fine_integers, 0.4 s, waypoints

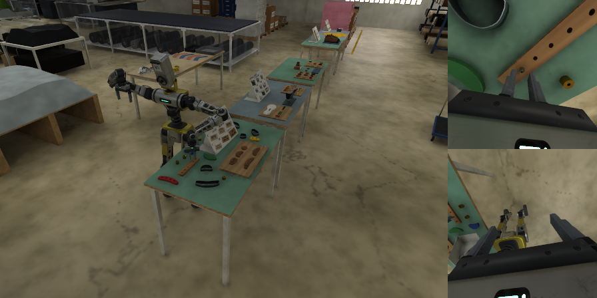R 348 -206 450, 0 0 -100, 0 -100 0, 110. L 312 371 56, 0 0 -100, 58 -82 0, 24. Base. Camera 1828 1383 1313, -75 -37 -54, -44 90 1
34780,-20570,45045,-31408,-3,-7,11000,31175,37114,5627,29942,9487,35,2445,0,0,0

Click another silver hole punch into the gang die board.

34783,-20573,45043,-31407,-2,-6,11000,31129,37203,3105,29969,9425,18,2445,16,2,-1
